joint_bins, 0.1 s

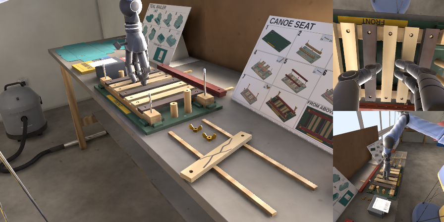R joints 111 18 -112 112 -69 13 91, 670 18 884, 1 0 -100, 0 100 0, 34, tips 0 -30 176, 15 27 178, -15 27 178. Torso joints 593. Base. Camera 256 -957 1244, 42 80 -43, 86 -50 -8

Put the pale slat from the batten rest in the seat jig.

130 129 130 128 127 130 128 60 128 128 128 128 128 128 128 129 128 128 128 128 128
